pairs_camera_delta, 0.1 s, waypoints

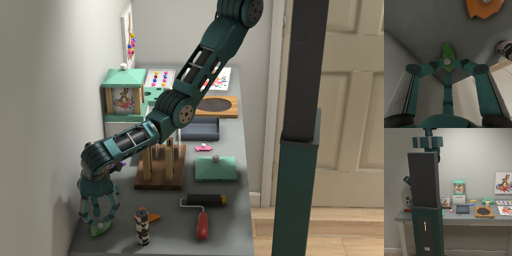R -258 246 1479, 1 88 48, 39 44 -81, 25, tips 0 -21 153, 18 10 152, -18 10 152. Base. Camera 974, -1 -88 -48

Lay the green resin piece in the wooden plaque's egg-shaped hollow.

position x=+0 y=+11 z=+8 rotation rx=-0.1 ry=-0.1 rz=+0.7 grip=+1 thumb thumb_x=+0 thumb_y=+0 thumb_z=+0 index index_x=+0 index_y=+0 index_z=+0 middle middle_x=+0 middle_y=+0 middle_z=+0 | base forward=+0 left=+0 turn_left=+0.0
